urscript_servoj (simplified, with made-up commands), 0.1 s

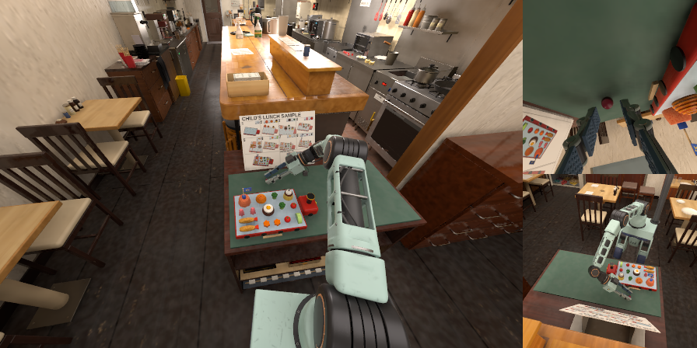R joints 8 74 4 57 49 77 50, 629 153 45, -15 79 -59, -98 -18 0, 36. Torso joints 369. Base. Camera 1 142 708, 70 6 -71, 8 -100 0
servoj([0.1391, 1.2914, 0.0648, 0.9867, 0.8524, 1.3414, 0.8647])
rq_move(188)
set_torso([0.369])
set_base([0.000, 0.000, 0.0000])

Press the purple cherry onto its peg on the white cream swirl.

servoj([0.1374, 1.3130, 0.0660, 0.9698, 0.8529, 1.3353, 0.8613])
